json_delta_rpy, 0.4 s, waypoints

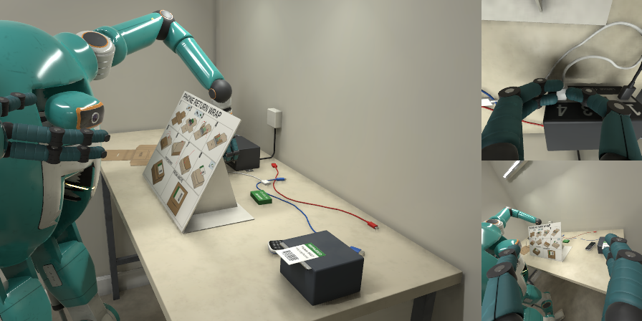R 364 -309 361, 26 96 -9, 92 -28 -27, 126, tips 0 -75 146, 12 74 147, -12 74 147. L 316 518 36, 7 12 -99, -66 75 4, 6, tips 0 14 130, 12 -6 130, -12 -13 131. Base. Camera 753 -762 497, -28 90 -32, 95 30 1

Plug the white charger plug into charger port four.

{"right": {"position": {"x": -0.1, "y": -0.2, "z": 0.0}}, "left": {"position": {"x": -0.3, "y": -0.1, "z": 0.6}, "rotation": {"roll": 0.0, "pitch": 0.1, "yaw": 0.0}, "grip": 0.14, "thumb": {"thumb_x": 0.0, "thumb_y": 3.5, "thumb_z": -0.1}, "index": {"index_x": 0.0, "index_y": -10.8, "index_z": 0.0}, "middle": {"middle_x": 0.0, "middle_y": -4.0, "middle_z": -1.0}}, "base": {"forward": -0.3, "left": 0.0, "turn_left": 0.0}}
